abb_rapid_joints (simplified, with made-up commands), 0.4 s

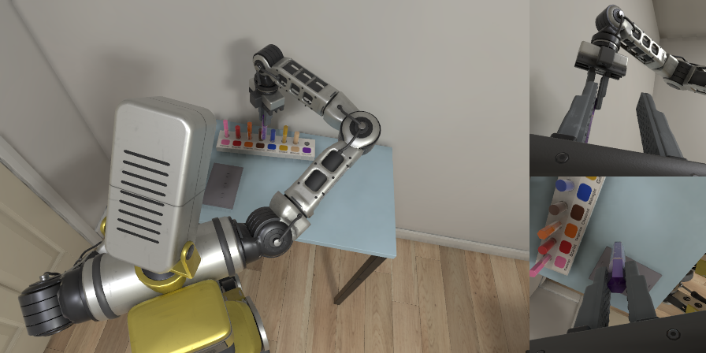R joints 139 62 -126 97 -68 96 107, 419 -353 267, 0 1 -100, -98 -21 0, 16. L joints 30 4 -51 84 -16 47 -120, 393 -149 241, -1 -76 66, -100 2 1, 40. Torso joints 354. Base. Camera -216 -89 999, 50 -22 -84, -35 -94 3
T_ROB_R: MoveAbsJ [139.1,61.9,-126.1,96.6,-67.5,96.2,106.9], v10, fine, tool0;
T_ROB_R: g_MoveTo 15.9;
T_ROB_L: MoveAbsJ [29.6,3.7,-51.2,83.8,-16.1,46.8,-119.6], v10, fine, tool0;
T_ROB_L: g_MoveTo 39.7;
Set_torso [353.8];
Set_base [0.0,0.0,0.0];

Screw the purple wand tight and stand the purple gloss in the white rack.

T_ROB_R: MoveAbsJ [129.9,67.8,-126.3,80.4,-76.7,93.8,106.3], v400, fine, tool0;
T_ROB_R: g_MoveTo 6.2;
T_ROB_L: MoveAbsJ [28.8,7.8,-49.8,87.7,-15.4,47.0,-117.8], v80, fine, tool0;
Set_torso [355.1];
Set_base [0.0,-0.1,0.0];
